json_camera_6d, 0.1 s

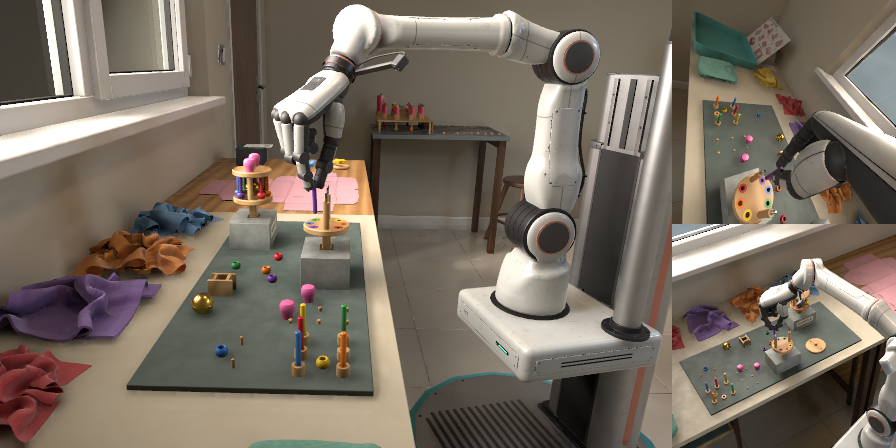R -40 -81 929, -1 96 29, -73 19 -66, 0, tips 22 55 176, 24 79 178, 9 64 89, -15 61 80, -31 59 73. Base. Camera 410, 1 -95 -30
{"arm": {"position": [-0.040, -0.081, 0.929], "rotation": [0.687, 0.217, -0.693, -0.726, 0.188, -0.661], "gripper": 0.000, "thumb": [0.022, 0.055, 0.176], "index": [0.024, 0.079, 0.178], "middle": [0.009, 0.064, 0.089], "ring": [-0.015, 0.061, 0.080], "little": [-0.031, 0.059, 0.073]}, "base": [0.000, 0.000, 0.000]}

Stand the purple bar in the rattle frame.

{"arm": {"position": [-0.041, -0.081, 0.929], "rotation": [0.688, 0.226, -0.690, -0.726, 0.193, -0.660], "gripper": 0.000, "thumb": [0.023, 0.065, 0.173], "index": [0.025, 0.069, 0.175], "middle": [0.009, 0.063, 0.090], "ring": [-0.014, 0.060, 0.079], "little": [-0.030, 0.059, 0.073]}, "base": [0.000, 0.000, 0.000]}
